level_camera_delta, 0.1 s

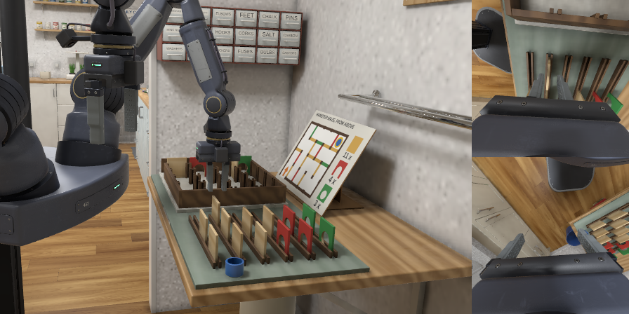R -193 140 773, 0 100 0, 22 0 98, 110. L -36 366 1229, 0 100 0, 96 0 27, 27. Base. Camera 1265, 1 22 97, 100 -4 0

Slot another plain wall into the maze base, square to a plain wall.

R500500500 L499527488499500500500 B500500500
